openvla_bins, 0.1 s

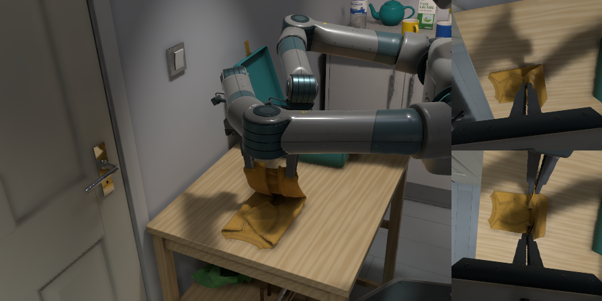R 186 61 1355, -3 85 52, 50 -44 75, 4. L 73 37 1417, 18 90 41, 49 -44 75, 5. Base. Camera 858, -7 -88 -47

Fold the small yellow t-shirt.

125 135 125 128 128 128 9 125 136 125 128 128 128 10 128 128 128
